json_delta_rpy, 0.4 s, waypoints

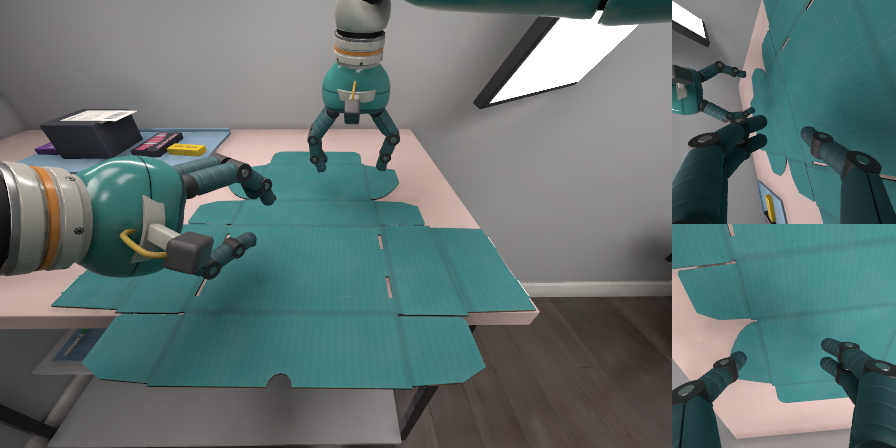R 599 -26 863, 19 1 -98, 6 100 2, 82, tips 0 -51 146, 12 49 147, -12 49 147. L 429 96 873, 72 -45 -53, -44 30 -85, 36, tips 0 27 146, 12 -26 146, -12 -26 146. Base. Head 0 38. Camera 198 0 1046, 79 0 -62, 0 -100 0

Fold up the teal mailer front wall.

{"right": {"position": {"x": -3.2, "y": 0.4, "z": 2.6}, "rotation": {"roll": 0.0, "pitch": -0.3, "yaw": 0.0}, "thumb": {"thumb_x": 0.0, "thumb_y": -0.1, "thumb_z": 0.0}, "index": {"index_x": 0.0, "index_y": 0.0, "index_z": -0.1}, "middle": {"middle_x": 0.0, "middle_y": 0.0, "middle_z": -0.1}}, "left": {"position": {"x": -3.4, "y": 0.2, "z": 1.7}, "rotation": {"roll": 0.0, "pitch": -0.2, "yaw": 0.0}, "thumb": {"thumb_x": 0.0, "thumb_y": 0.3, "thumb_z": 0.1}, "index": {"index_x": 0.0, "index_y": 0.2, "index_z": 0.7}, "middle": {"middle_x": 0.0, "middle_y": 0.2, "middle_z": 0.7}}, "base": {"forward": -95.4, "left": -0.2, "turn_left": 3.0}}
